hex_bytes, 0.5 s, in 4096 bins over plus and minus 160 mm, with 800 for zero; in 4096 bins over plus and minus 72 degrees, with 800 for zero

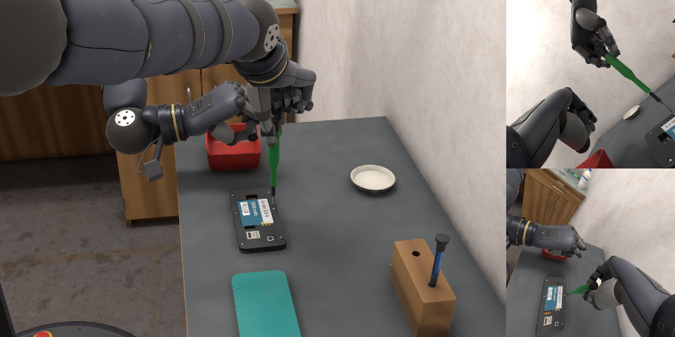R 26 465 785, 7 100 0, 35 -2 94, 1, tips 16 37 124, 16 61 125, 7 45 63, -10 43 56, -22 42 51. L 27 528 903, 85 49 20, -51 86 5, 0, tips 21 -44 81, 17 -48 124, 6 -44 74, -10 -40 66, -23 -38 60. Base. Camera 1489, 0 56 83, 100 1 0

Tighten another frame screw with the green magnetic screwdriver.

7EF8137FE7AD818367FFF800800800800800800800800800800800800800800800800800800800800800FFF800800800800800800800800800800800800800800800800800800
